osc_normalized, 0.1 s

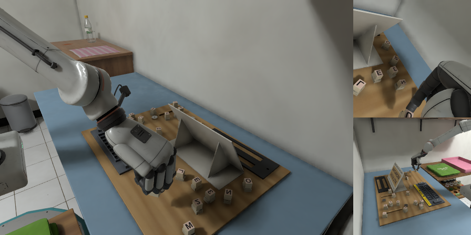R 473 -464 97, 1 0 -100, 55 -83 0, 5, tips 21 46 176, 23 83 178, 9 62 99, -14 57 88, -30 56 79. Base. Camera 295 -806 511, 51 71 -49, 81 -58 0

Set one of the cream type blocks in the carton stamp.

[0.001, 0.062, -0.001, 0.000, 0.000, -0.101, 1.00, 0.000, 0.000, 0.000, 0.000, 0.000, 0.000, 0.000, 0.001, -0.009, 0.000, 0.007, -0.009, -0.006, 0.005, -0.008, 0.000, 0.000, 0.000]
